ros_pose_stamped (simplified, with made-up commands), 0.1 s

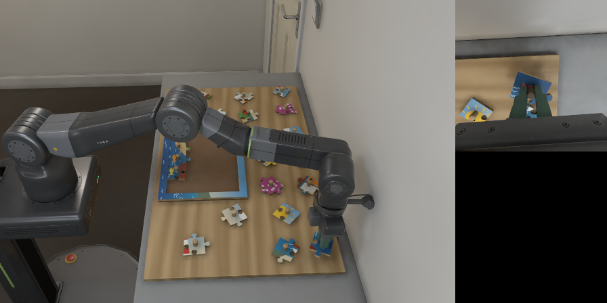R 791 -259 67, 1 0 -100, 2 -100 0, 12. Base. Camera 521 -913 975, 4 74 -67, 100 -6 -1
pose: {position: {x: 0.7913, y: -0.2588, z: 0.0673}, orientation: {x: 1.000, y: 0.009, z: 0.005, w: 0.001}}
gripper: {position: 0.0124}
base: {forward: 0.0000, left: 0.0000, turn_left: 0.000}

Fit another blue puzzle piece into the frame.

pose: {position: {x: 0.7556, y: -0.2355, z: 0.0763}, orientation: {x: 0.993, y: -0.117, z: 0.004, w: 0.001}}
gripper: {position: 0.0000}
base: {forward: 0.0000, left: -0.0001, turn_left: 0.000}
